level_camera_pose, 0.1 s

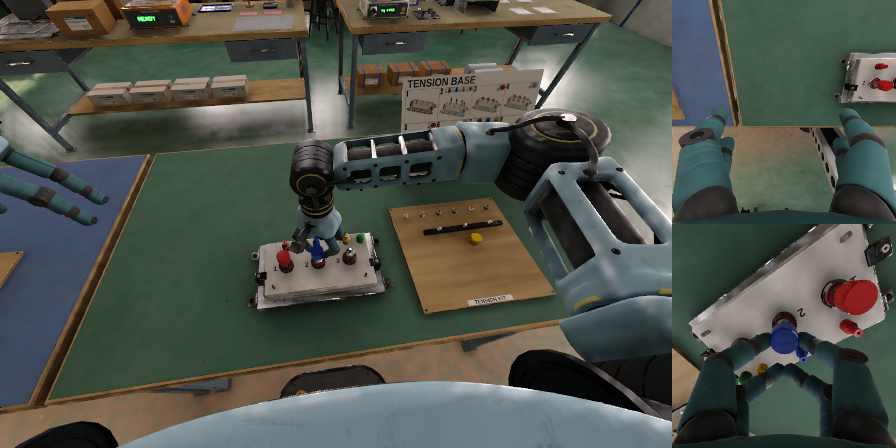R -33 471 279, 1 100 0, -92 0 39, 21, tips 18 -18 130, 19 19 131, -19 7 126, -19 -6 126. L -400 256 202, 0 100 0, 99 0 13, 112, tips 19 66 131, 19 -66 131, -19 -66 131, -19 66 131. Base. Camera 567, 0 82 58, 100 0 0
R492618320501600500408500539021t500500500i500500500m500500500r500500500 L400564300500600500599500513112t500500500i500500500m500500500r500500500 B500500500

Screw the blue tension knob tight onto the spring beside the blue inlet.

R493618319500600500428500569006t500510497i500485495m500497499r500502500
